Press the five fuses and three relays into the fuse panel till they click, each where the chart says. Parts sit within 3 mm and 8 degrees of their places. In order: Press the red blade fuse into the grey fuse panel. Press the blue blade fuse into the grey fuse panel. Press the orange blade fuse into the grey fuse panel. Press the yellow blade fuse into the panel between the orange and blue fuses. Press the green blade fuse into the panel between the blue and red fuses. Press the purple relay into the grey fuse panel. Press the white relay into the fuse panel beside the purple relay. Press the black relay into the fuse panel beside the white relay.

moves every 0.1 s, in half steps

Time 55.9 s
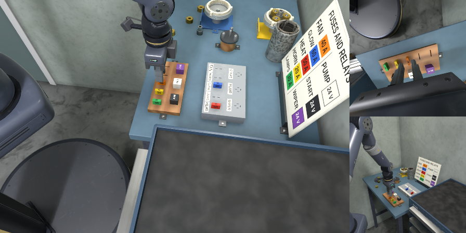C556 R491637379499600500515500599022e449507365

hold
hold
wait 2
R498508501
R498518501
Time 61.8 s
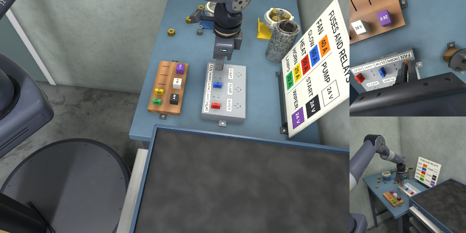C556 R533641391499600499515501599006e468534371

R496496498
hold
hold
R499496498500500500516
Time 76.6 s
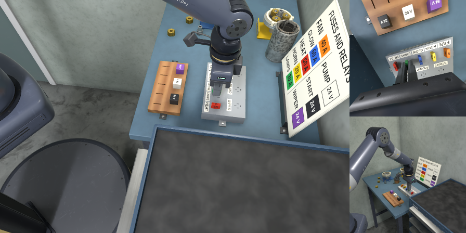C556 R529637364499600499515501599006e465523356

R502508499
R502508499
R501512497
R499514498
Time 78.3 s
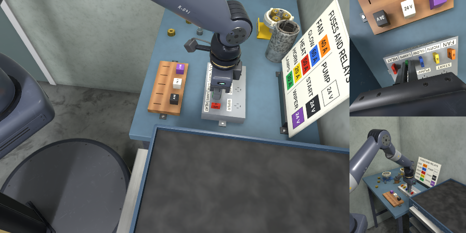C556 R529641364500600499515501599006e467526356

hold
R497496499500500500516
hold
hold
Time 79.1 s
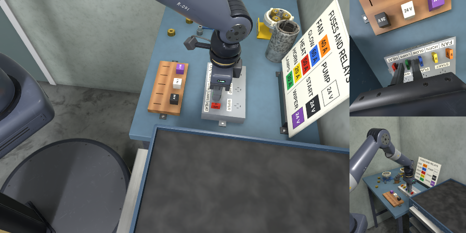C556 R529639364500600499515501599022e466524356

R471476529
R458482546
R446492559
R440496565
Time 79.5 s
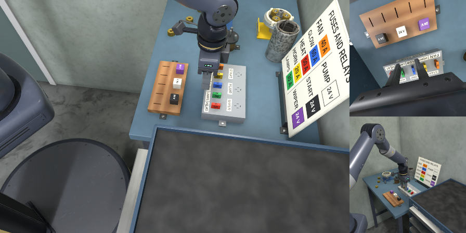C556 R521635374500600499515501599039e461518361

R437498568
R441498563
R449500554
R462502541
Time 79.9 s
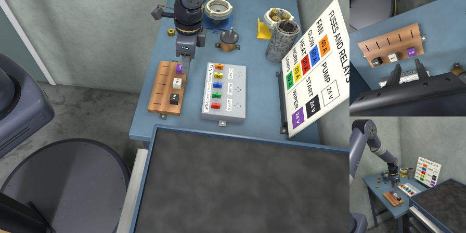C556 R508635388500600499515501599039e455514369

R472506530
R482508516
R493506504
R497504499
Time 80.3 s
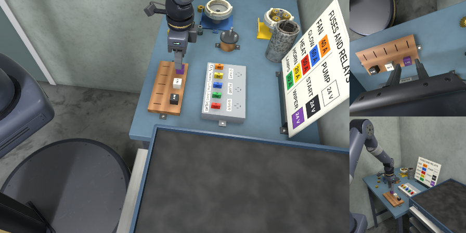C556 R504636392500600499515501599039e453514372

hold
hold
hold
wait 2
R501510497
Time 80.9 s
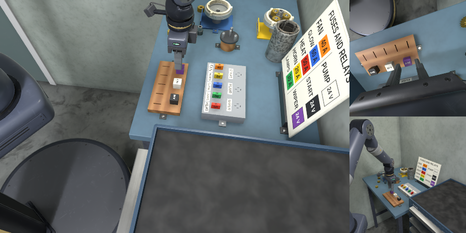C556 R504637392500600499515501599039e454514372

R502520496
R502528496
R501530497
R500522500
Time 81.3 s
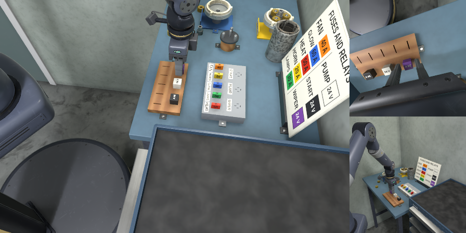C556 R505643392499600499515501599039e456517373

R500514500
hold
hold
R499498498500500500461
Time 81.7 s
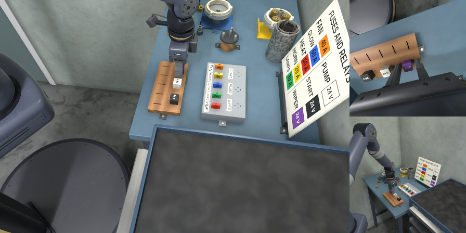C556 R505645392499600499515501599039e457519373

hold
hold
hold
hold
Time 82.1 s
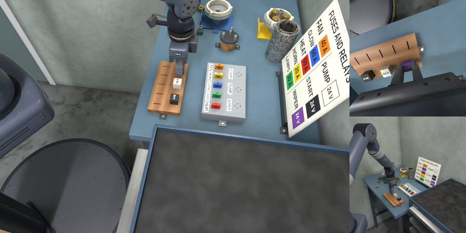C556 R505645392499600499515501599022e457519373

hold
hold
R497488499
R499474498
R504458495
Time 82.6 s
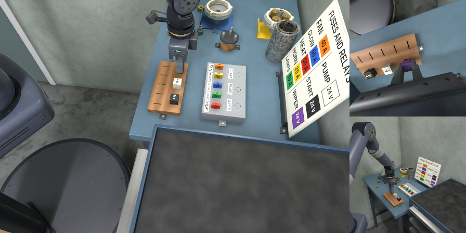C556 R505641392499600499515501599022e456517372

R511452488
R529454471
R547466455
R561482444
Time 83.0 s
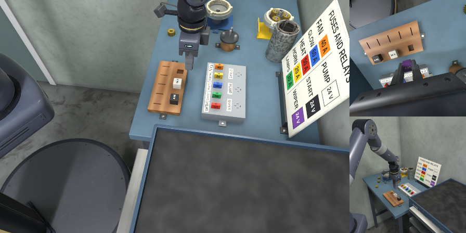C556 R511633386499600499515501599022e455514367

R568494436
R573498433
R573498433
R573498433
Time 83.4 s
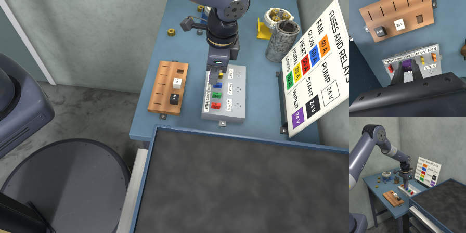C556 R527632372499600499515501599022e463520360

R571500433
R562508441
R549516454
R534522471
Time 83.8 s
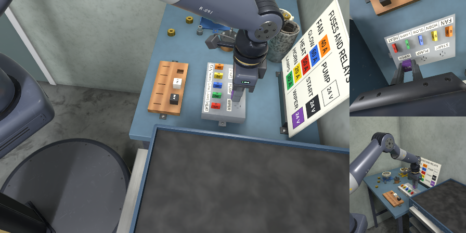C556 R541635358499600499515501599022e470530353

R515524486
R504514495
hold
hold
hold
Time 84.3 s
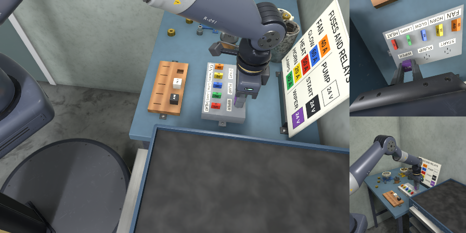C556 R543637357499600499515501599022e472533352

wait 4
R499502498
R499506498
R501508497
R502508499
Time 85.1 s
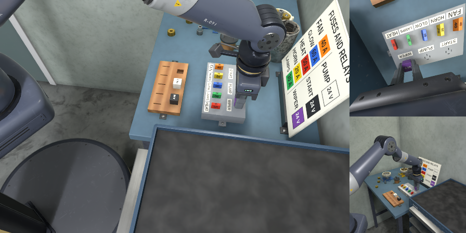C556 R543638357499600499515501599022e472534352

R502512499
R499516498
R499516498
hold
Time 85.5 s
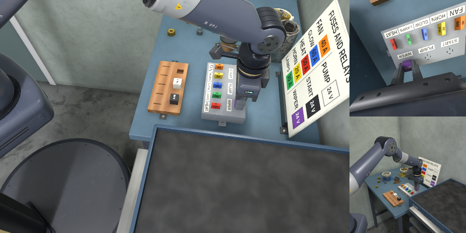C556 R543640356499600499515501599022e473535352

hold
R500524500
R500532500
R503536501
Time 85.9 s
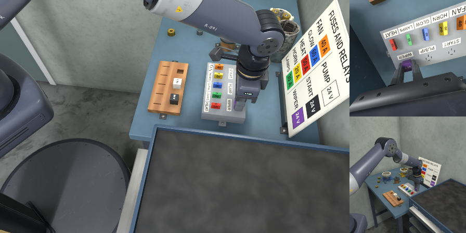C556 R543641356499600499515501599022e473536352

R503534501
R503536501
hold
hold
R500516500
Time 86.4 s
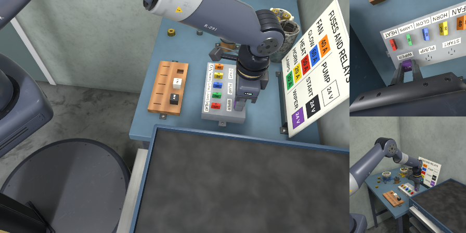C556 R543641356499600499515501599022e474537352

R498500501
R497496499
hold
hold
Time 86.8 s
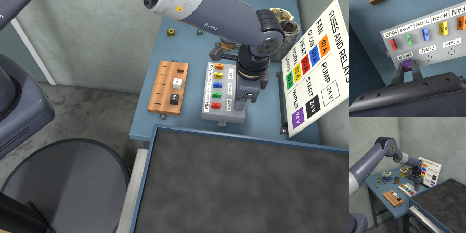C556 R543641356499600499515501599022e473536352

R500496500502500499517
hold
R497496499
hold
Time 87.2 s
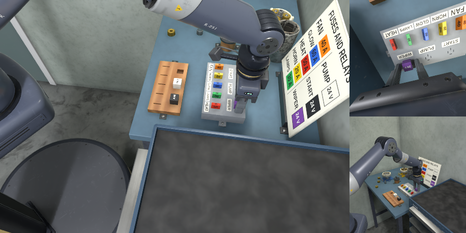C556 R543641356500600500515500599039e473535352

R497492499
R496480501
R484470508500490500500
R468472516500474500500
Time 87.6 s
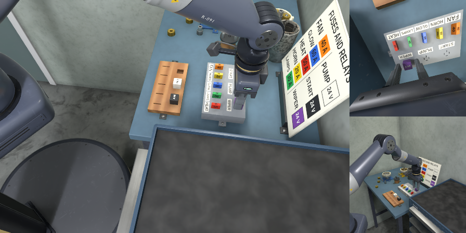C556 R541636358500600500509500600039e471532352

R450480526500454500500
R433490532500436500500
R422496539500424500500
R419498541500416500500
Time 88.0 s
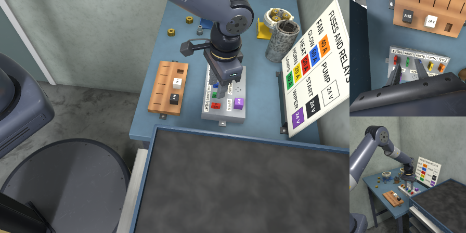C556 R526635365500600499460500591039e464521356

R419498541500414500500
R419498541500414500500
R422500539501414502500
R431502533501418502500
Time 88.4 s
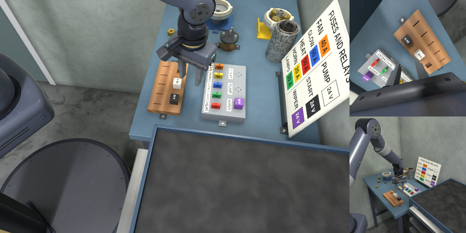C556 R510635374500600500412500548039e456513361

R447504525500430500500
R462508518500446500500
R478510510501466502500
R491506504
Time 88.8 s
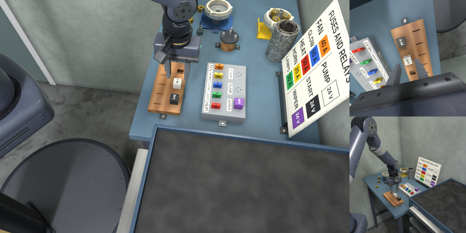C556 R503636378500600500401500515039e453510364

R497504499500498500500
hold
hold
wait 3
R499508498
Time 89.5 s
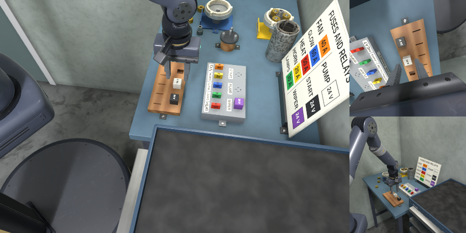C556 R503637378500600500401500514039e453511364

R501520497
R501528497
R499530498
R499524498
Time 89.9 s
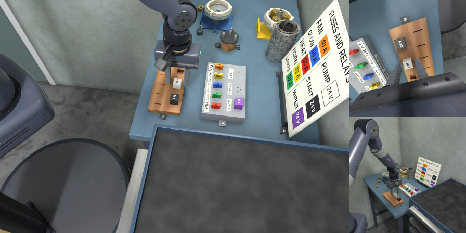C556 R503642378500600500401500515039e457514365

R500514500500500500461
hold
R497502499
R497500499
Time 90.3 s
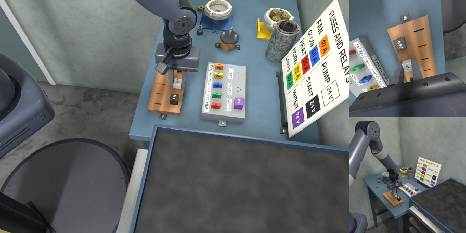C556 R503644378500600500401500515022e458515365

hold
hold
R499498498
R499488498
R500474500500504500500
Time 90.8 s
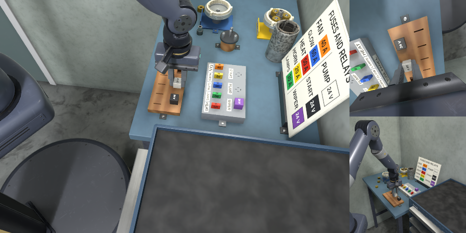C556 R503644377500600500401500515022e457515365

R504460499500520500500
R513452498500542500500
R527460494500568500500
R542470494500588500500
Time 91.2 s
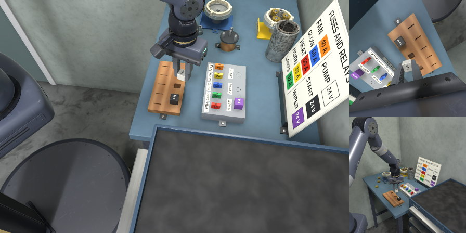C556 R507634377499600500415500552022e454511363

R546482494500598500500
R551490493499604498500
R552494492499606498500
R552498492500608500500
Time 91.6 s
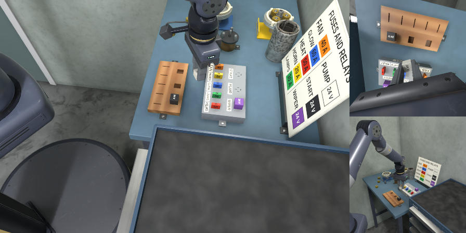C556 R519632375500600499478501597022e458515362

R552498492500608500500
R552500492499606498500
R552498492499606498500
R552498492500606500500
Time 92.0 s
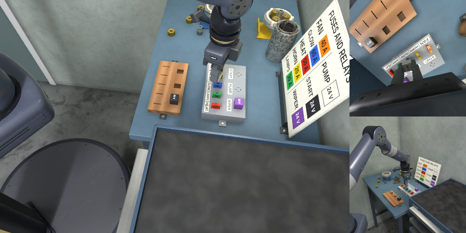C556 R531632374499600499555501583022e463522361

R552500492500606500500
R549502492499604498500
R549506492499602498500
R546512494499596498500
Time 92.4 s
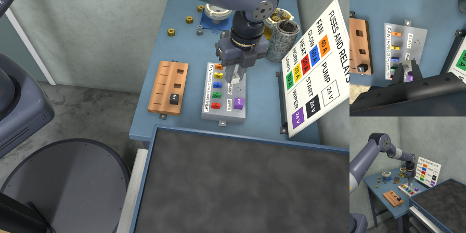C556 R542633372499600499598501520022e469531360

R531520496499576498500
R518524498501556497500
R506516498502530499500
hold
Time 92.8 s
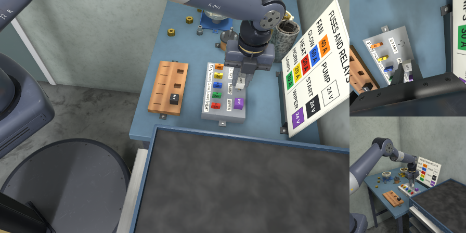C556 R546637371500600499599500486022e473537360

hold
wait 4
R498502497
R499504496
R498506494
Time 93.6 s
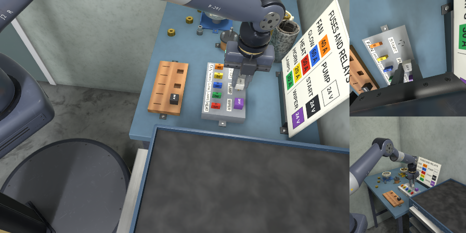C556 R546638371499600500599500485022e473538359

R497508495
R498514497
R500518500
hold
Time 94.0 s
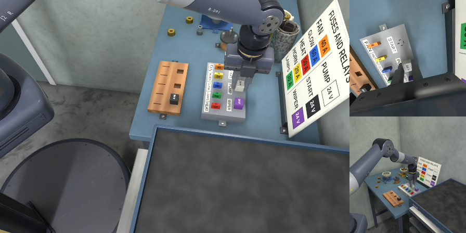C556 R546639371500600500599500485022e473539359

R499516498
hold
hold
R500524500
R500534500
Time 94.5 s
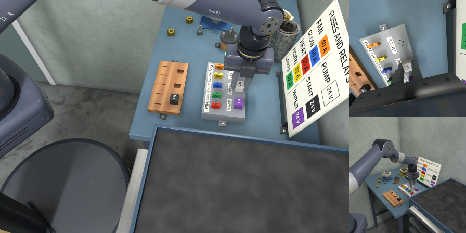C556 R546640371499600500599501485022e474539359

R503538501
R503540501
R502500499
hold
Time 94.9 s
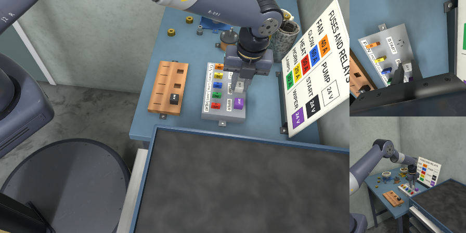C556 R546641371499600500599501485022e474540359

R502500499500500500500
hold
hold
R500498500
R497496499
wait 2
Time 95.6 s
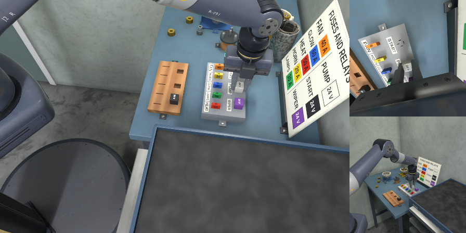C556 R546641371499600500599501485022e474539359

R497496499500500500517
hold
hold
hold
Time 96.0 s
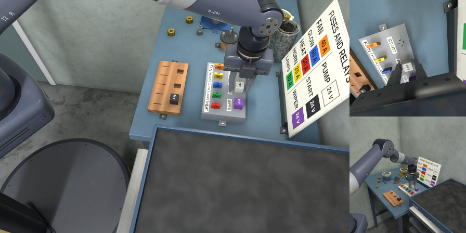C556 R545641371499600500599501485039e474539359

R497496499
R496484498
R491472497500498500500
R472470494500484500500
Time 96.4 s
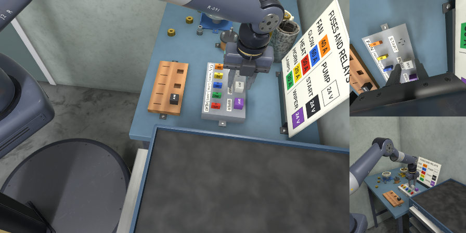C556 R545638370499600500599501486039e472536359

R454476492500466500500
R433486489500444500500
R419494486500428500500
R414498485500420500500
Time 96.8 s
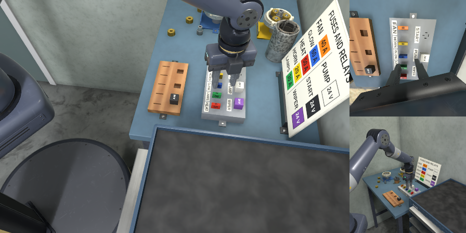C556 R534635369499600499598501518039e466524358

R411498484500414500500
R409498485500412500500
R412498486500414500500
R419502486500416500500
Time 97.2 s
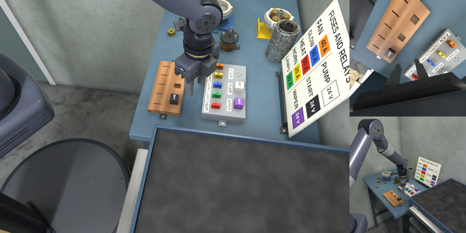C556 R515635366500600499568500574039e457512357

R432504487501422502500
R449506491499436503500
R467508493498454501500
R483508496500476500500
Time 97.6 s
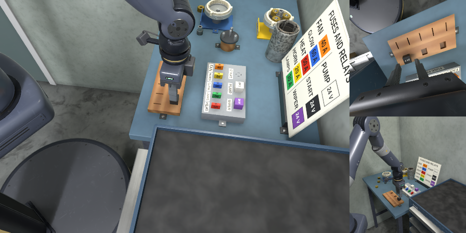C556 R501636363500600499517501598039e453508356

R497504499
hold
hold
R497500499500500500500
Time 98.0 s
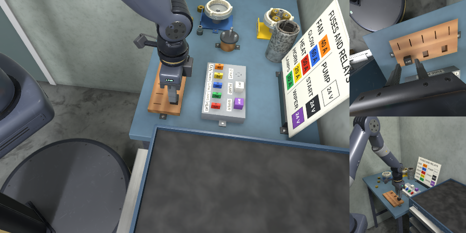C556 R500637363500600499515501599039e453508356

hold
hold
hold
R500510500
R498520501
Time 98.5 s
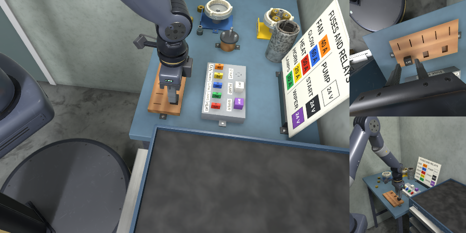C556 R500637363500600499514501599039e453509356

R498528501
R497530499
R497524499
R500516500
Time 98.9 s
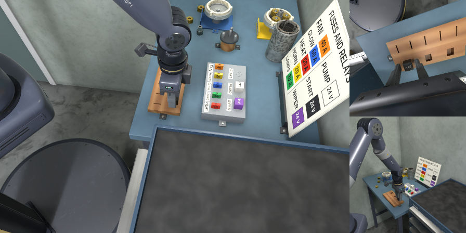C556 R500644363500600499514501599039e457512357

R500506500
hold
R497498499500500500461
hold
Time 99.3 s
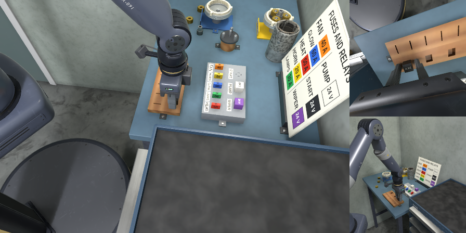C556 R500645363500600499515501599038e457513357

hold
hold
hold
hold
R500498500
